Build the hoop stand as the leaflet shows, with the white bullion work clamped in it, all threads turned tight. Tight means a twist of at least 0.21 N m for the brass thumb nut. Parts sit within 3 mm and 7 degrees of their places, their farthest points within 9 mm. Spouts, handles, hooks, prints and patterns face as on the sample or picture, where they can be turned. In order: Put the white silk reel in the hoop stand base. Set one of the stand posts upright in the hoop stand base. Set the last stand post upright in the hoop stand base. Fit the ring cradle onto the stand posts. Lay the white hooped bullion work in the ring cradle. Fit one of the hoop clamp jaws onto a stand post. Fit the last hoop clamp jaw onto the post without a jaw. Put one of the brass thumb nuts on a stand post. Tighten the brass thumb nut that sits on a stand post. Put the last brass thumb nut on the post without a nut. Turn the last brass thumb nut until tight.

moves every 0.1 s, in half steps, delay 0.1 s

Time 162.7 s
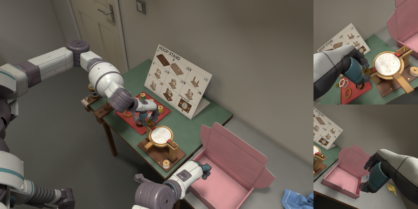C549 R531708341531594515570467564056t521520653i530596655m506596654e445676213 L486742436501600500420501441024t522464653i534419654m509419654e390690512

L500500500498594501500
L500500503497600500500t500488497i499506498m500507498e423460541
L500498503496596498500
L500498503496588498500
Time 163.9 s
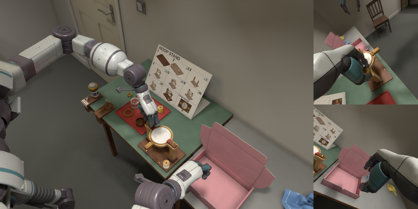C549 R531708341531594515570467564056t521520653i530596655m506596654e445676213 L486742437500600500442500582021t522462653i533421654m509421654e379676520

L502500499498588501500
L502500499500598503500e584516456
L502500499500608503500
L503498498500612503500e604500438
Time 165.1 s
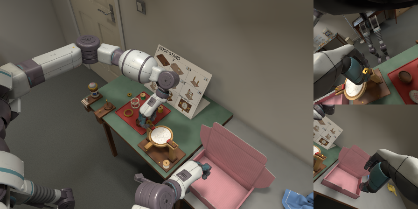C549 R531708341531594515570467564056t521520653i530596655m506596654e445676213 L486742437499600501571500571021t521462653i534421654m509421654e412678501

L500500500500502500500t500496499i500501499m500502499
L500498500500500500500t500501500i500499500m500499500
L500500500500484500500
L498500501500460500500t500501500i500499500m500499500
L500500503500428500500t500501500i500499500m500499500e441504542
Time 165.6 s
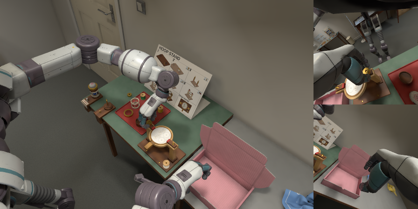C549 R531708341531594515570467564056t521520653i530596655m506596654e445676213 L486742436499600501566500575024t521464653i534420654m509419654e411679502

L500500503500404500500t500503500i500497500m500497500
L497500502499392498500t500503500i500497500m500497500e403496561
L496500501499390498500i500497500
L498498501498396497500t500502500i500499500
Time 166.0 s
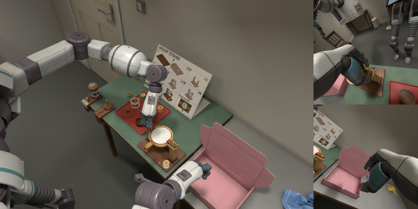C549 R531708341531594515570467564056t521520653i530596655m506596654e445676213 L486742437498600501507499600030t521467653i534417654m509416654e397679511

L499500498498406497500e419480539
L499500498499416496500i499500500
L500498497499422496500
L499502498499428498500
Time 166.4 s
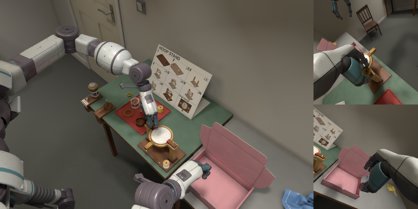C549 R531708341531594515570467564056t521520653i530596655m506596654e445676213 L486742437499600500441499581032t521468653i534416654m509416654e380674520

L499500498499430498500i500499500e468502511
L499500498500430497500e471538505
L498502497500428497500e478574497
L499500498500424497500e490576490
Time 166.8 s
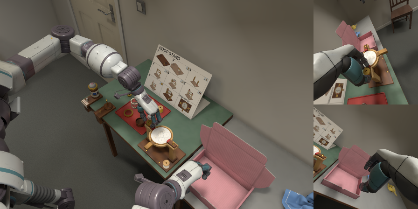C549 R531708341531594515570467564056t521520653i530596655m506596654e445676213 L486742436499600499413500549032t521468653i534415654m509416654e376676521

L500500500502418499500
L502498499503414498500
L500502497504406499500
L500502497503398500500i500499500e574540459
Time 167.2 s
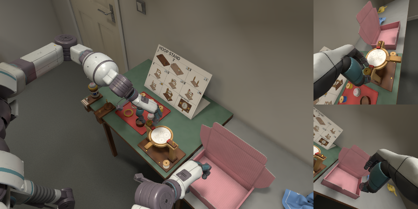C549 R531708341531594515570467564056t521520653i530596655m506596654e445676213 L486742437500600499400500495032t521468653i534415654m509416654e376688519

L502500496503404500500t501497500i500503500m500504500
L503500498504422499500t501496500i500504500m500505500
L500502497504450499500m500505500
L500500500503476500500t500500501i500504500m500504500e528504484
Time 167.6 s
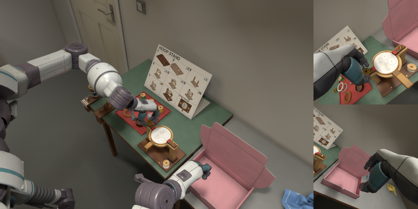C549 R531708341531594515570467564056t521520653i530596655m506596654e445676213 L486742436501600499421500439027t521466653i534418654m509420654e389695511

L498500501503506500500t500502500i500504500m500501500
L498500501503532500500t500500499i500501501
L498502501501562502500t500495499i500499500m500502499
L498500501498590501500t501491498i500501499m499504498e424464545
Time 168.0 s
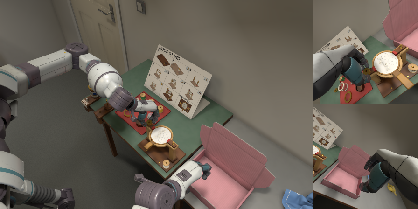C549 R531708341531594515570467564056t521520653i530596655m506596654e445676213 L486742436501600500416501446025t521466653i534420655m509421655e390695511

L500498503498602501500t501490498i499503498m499505498
L500498503497598500500t500490498m500505498
L501498502496590498500t499490498i499504499m500506498e452464526
L501498502496582498500t499489497i499505499
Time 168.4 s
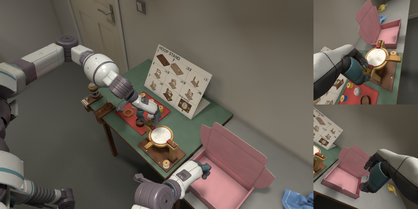C549 R531708341531594515570467564056t521520653i530596655m506596654e445676213 L486742436500600501400500509021t523463653i533420654m509422654e378688518

L501498502497578500500e487458512
L501498502496576501500t499489497i500506499m500507498
L502498503496574501500
L501500502496574501500
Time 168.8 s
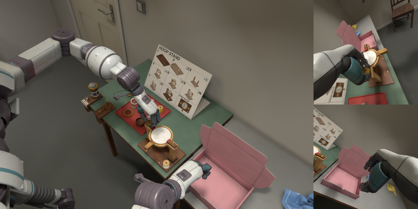C549 R531708341531594515570467564056t521520653i530596655m506596654e445676213 L486742437500600500423500564020t522462653i534421654m509422654e375681521

L503498500498576501500
L503500500498580501500e551500481
L503500500498586501500
L503498500498594501500e577504466
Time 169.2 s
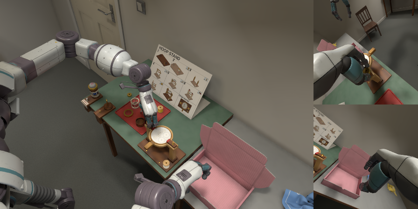C549 R531708341531594515570467564056t521520653i530596655m506596654e445676213 L486742437500600500460500592020t522462653i534421654m509422655e381682519

L502500499500604503500
L502498499500610503500
L500500497500612503500e606500437
L500498497500598503500
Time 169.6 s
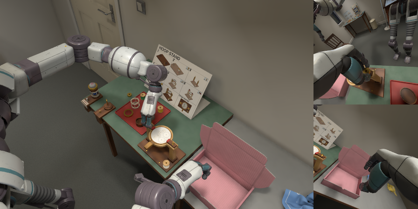C549 R531708341531594515570467564056t521520653i530596655m506596654e445676213 L486742437500600499539501592020t522462653i534421654m509422655e401684508

L500498497501578502500
L500498497502550503500
L500498500
hold
